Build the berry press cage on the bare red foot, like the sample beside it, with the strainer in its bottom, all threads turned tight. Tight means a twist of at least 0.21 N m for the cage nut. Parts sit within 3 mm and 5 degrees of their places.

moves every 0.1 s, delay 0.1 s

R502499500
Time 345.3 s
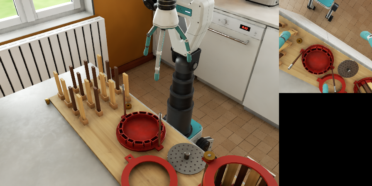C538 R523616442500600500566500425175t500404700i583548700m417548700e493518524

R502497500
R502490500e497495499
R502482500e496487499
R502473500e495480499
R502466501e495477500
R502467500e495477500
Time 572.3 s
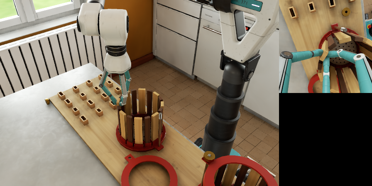C538 R483639415498600501600502491004t500488699i504505698m496505697e481544500

hold
hold
R502500500
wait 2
R501499500t500513496i489490494m511491494
Rt500501500i499499500m501499500
Rt500499500i501500500m499500500
Rt500499500i501501500m499501500
Rt500499500i502501500m499501500
Rt500498500i502501500m498501500
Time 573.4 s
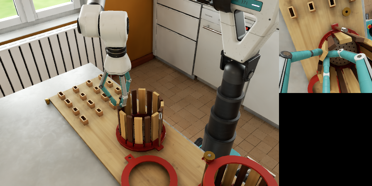C538 R483640415498600501600502491009t500485699i505507698m494507698e480545500

R502497500t500493499i509504500m491503500
R502493500t500494500i510503501m491503501
R502483499t500497500m493502501
R502473498t500498501i506502501m494502501
R505465493t500493501i509504501m491504501
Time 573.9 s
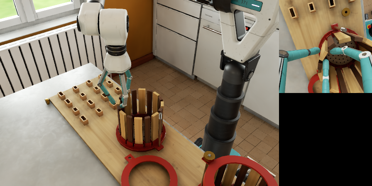C538 R483638415498600501600502491026t500479699i516510699m484510699e481544501

R509461485500501500500t500488500i513506500m487507500
R516469470500503500500t500484500i515508500m485508500e510486474
R522480455500506500500t500483500i515509500m485509500e513490459
R527490444500509500500t500483500i515509500m485509500e516496447
R530496438499511499500t500483500i515509500m485509500e519501441
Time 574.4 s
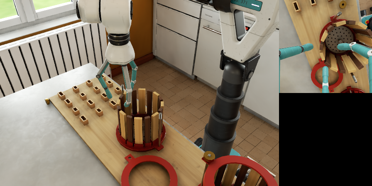C538 R487626405498600501599502487071t500458700i536521700m464521699e484538494

R531499437499512499500t500484500i515509500m485509500e521506441
R531500437499512499500t500484500i515509500m485509500
R531506438499511499500t500484500i515509500m485509500
R530513439499510500500t500483500i515508500m485509500
R528525444499508500500t500483500i515508500m485508500
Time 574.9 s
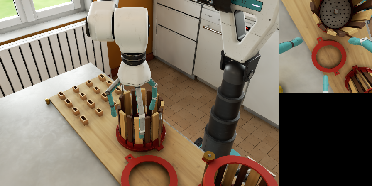C538 R500627377500600501595500470133t500427700i563537700m437537700e495542464

R525536450499506500500t500483500i515508500m485508500
R520549461t500484500i515509500m485508500
R514557472t500488500m489506500
R509562484i505503500m495503500
R505562492
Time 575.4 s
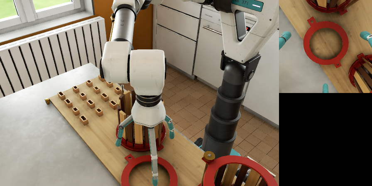C538 R507644362500600501593500465175t500404700i583548700m417548700e503553450

R503553497
R502541499
R502524500
hold
hold
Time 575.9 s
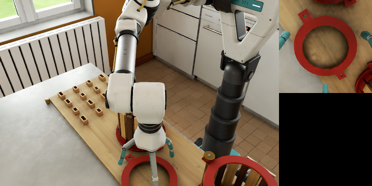C538 R508662360500600501594500465175t500403700i584548700m416548700e504565446

hold
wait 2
Rt500496497i504502497m496502497
Rt500487492i512507492m488507492
Rt500478487i519511487m481511487
Rt500478487i519511486m481511486
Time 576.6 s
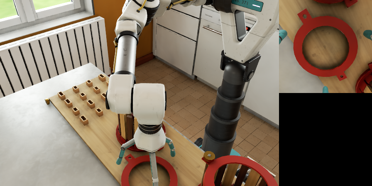C538 R508663360500600501594500465175t500389692i595555692m405555692e504565446

Rt500486491i513507490m487508490
Rm494504495
hold
hold
R502504500
R502510500499501500500t500503501i497499501m503498501
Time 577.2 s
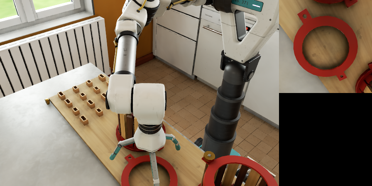C538 R508663360500600501594500465175t500375683i608562682m393562682e504565446

R502517501t500510505i492496505m508495505
R501519501t500513507i489494507m511494508
R501519501t500512507i491495507m510494508
R502515500t500510507i491495507m509495508
R502510500t500512508i490494508m511494508
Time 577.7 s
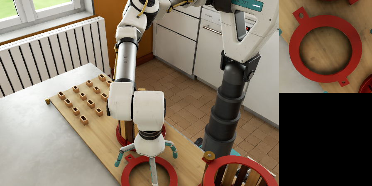C538 R508670360500600500593500464175t500392692i595555691m406555692e504569446

R502506500t500511507i489494508m511493508
Rt500512505i489494506m512493505
Rt500512502i489494503m511494502
Rt500508500i490494501m505497500
Rt500502501i498498501m502499501
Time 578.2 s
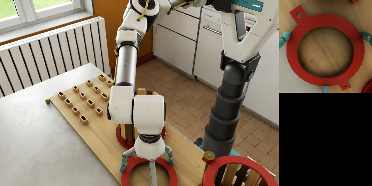C538 R508672360500600500593500464174t500407699i581548699m420547699e504571445

Rt500513505i483489506m518489506
Rt500527506i466480508m536479507
Rt500537506i454473507m546473506
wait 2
R502497500i455472507
R502486500
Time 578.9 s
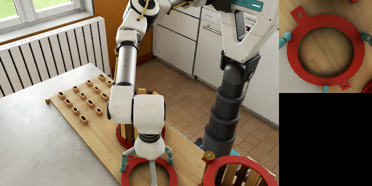C538 R508672360500600500593500464170t500409700i580547700m421546700e504570445

R502472500
R501452500
R501436500
R502428500e501460505
R502425500
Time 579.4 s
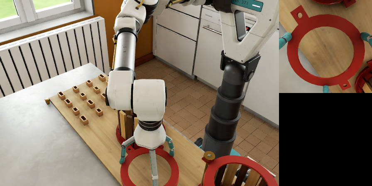C538 R508657360500600500593500464170t500409700i580548700m422546700e503563447

R501425502
R501427506
R500435519i455471507m545473506
R498445534
R495463550
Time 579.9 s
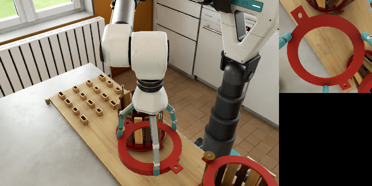C538 R507629363500600499593500464170t500409700i580548700m422546700e503547451

R493478562501499500500
R492490568
R492495571
R493497571501499500500e475488563
R493498570e478491563
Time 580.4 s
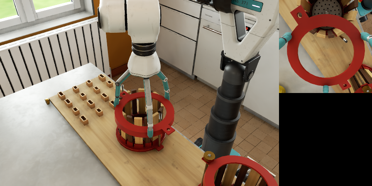C538 R504623389500600500594500465170t500409700i580547700m422546700e492536474

R494501564e482495558
R496506555501499499500e485501550
R498516538e489507533
R500521521
R501517508
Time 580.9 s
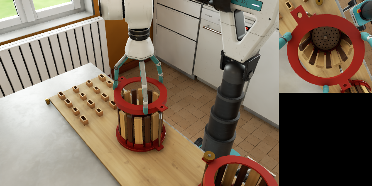C538 R501626412500600500594500466170t500409700i580547700m422546700e485534496

R501509502
hold
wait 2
R502498500
hold
R502499500499501501500
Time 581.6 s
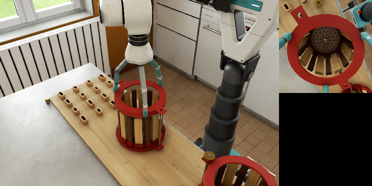C538 R501630413500600500594500466170t500409700i580547700m422546700e484537497

R501500500
R501501500
R501501500
R502503500
R502504500
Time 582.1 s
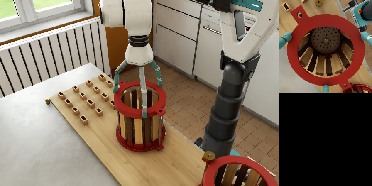C538 R501631413500600500594500465170t500409700i580547700m422546700e484537498

R502505500
R502505500i456471506m544472505
R502505500
R502505500
R502505500
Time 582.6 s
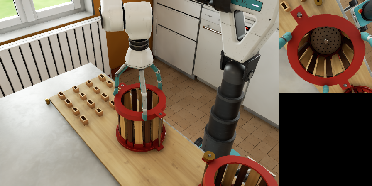C538 R501634413500600499594500465170t500409700i580547700m422546700e483538497

R502505500
R502505500
R502505500
R502504500
hold
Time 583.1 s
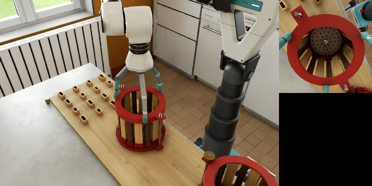C538 R501637413500600500594500465170t500409700i580547700m422546700e483540497

hold
R501500500t500526505i466478507m533479506
Rt500509502i489493503m511493503
Rt500499500i501500500m499500500
Rt500499500i501501500m499501500
Rt500498501i501501501m499500501
Rt500498501i501500501m499500501
R502497500t500494499i504502498m496502499
R502493500t500492496i506503495m493503496
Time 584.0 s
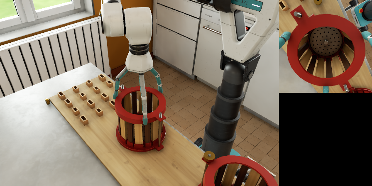C538 R501638413500600499594500465175t500405700i584549700m419548700e483540497

R502484500i505502496
R501475501t500506501i496497502m504497501
R499469506500498500500t500512503i492495504m508495503
R497469512500496500500t500509503i492495504
R493476521500492500500t500507501i492495501m507496501
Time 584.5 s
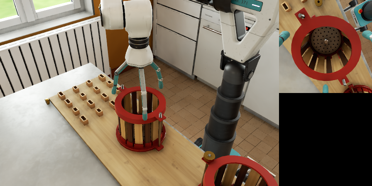C538 R501631414500600499594500465175t500406699i584549698m418547699e483537498

R490486528500487500500t500510500i490494500m510494500
R488493532500482500500t500511500i490494500m510494500e495504536
R487497533500478500500t500511500i490494500m509495500e496505537
R487498533500475500500t500512500i490494500m509495500
R488499532500472500500t500511500i490494500m509494500
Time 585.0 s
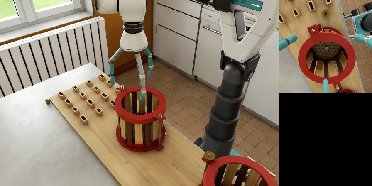C538 R496625424500600499599500484144t500421700i569540700m432539700e482537511

R488499532500470500500t500511500i490494500m509494500
R488499532500469500500t500511500i490494500m510494500
R487499533500468500500t500511500i490494500m510495500
R488500533500467500500t500511500i490494500m510495500
R487502534500467500500t500512500i490494500m510495500
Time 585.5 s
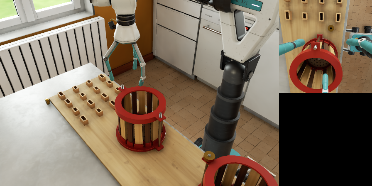C538 R491625437501600498597500525107t500441700i552530700m448530700e481541526

R487506534500467500500t500512500i490494500m510494500
R488513532499468500500t500512500i490494500m510494500e504517536
R489520528499469500500t500512500i489494500m510494500
R492527521499471500500t500512500i489494500m510494500
R496532515500473500500t500512500i489494500m511494500
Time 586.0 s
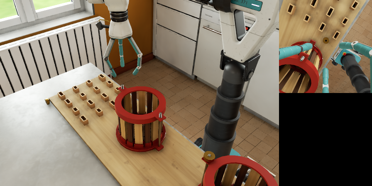C538 R485629451502600498575500566069t500460700i536520700m464521700e482548541

R498537507499476501500t500506500i490494500m511494500
R501540503499479501500t500506500i495497500m505497500
R503543498499484501500t500501500i499500500
R505544495500489500500t500509498i491495497m509495497e495513491
R507545491500494500500t500502500i498499500m502498500
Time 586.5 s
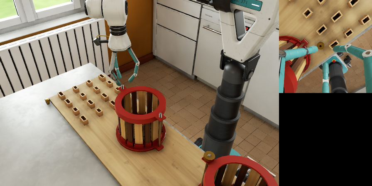C538 R484646454502600497548501587042t500473700i524514700m476514700e481556542

R509545489t500506498i493496498m508495498
R510541489t500497501i503502501m497502501
R509535490
R507523493
hold
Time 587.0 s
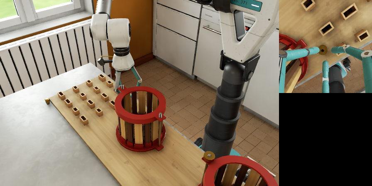C538 R486662451503600498545501589035t500476699i520512699m479512699e479560536

hold
R502500500
hold
hold
R502505498
R504511497
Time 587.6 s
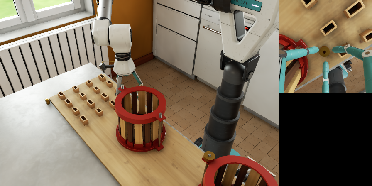C538 R487666450503600497545501589037t500475700i521512699m478513699e478562534

R504515497
R503516497t500503500i499499500m502499500
R502513499t500509500i494496500m507496500
R502509500t500512500i491495501m510494501
Rt500506500i490495500m510494500
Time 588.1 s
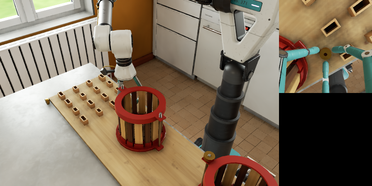C538 R488671449503600497545501589032t500479700i520511699m481512699e477564532

Rt500503498i497498498m504498498
Rt500508496i490495495m510494494
Rt500513495i484491493m516490492
hold
hold
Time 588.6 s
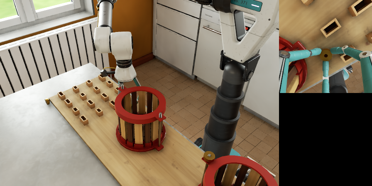C538 R488672449503600497545501589024t500483699i516510699m483510699e477564532

hold
R501497500
R500487501
R498473504e504489513
R495455509e507481522
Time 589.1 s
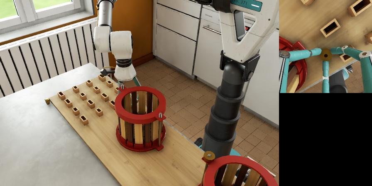C538 R488671449503600497545501589024t500483699i516510699m483510699e477564532

R493442514e509481530
R492441514e510482530
R493448512500498500500
R496461508500491500500
R498470504500483501500
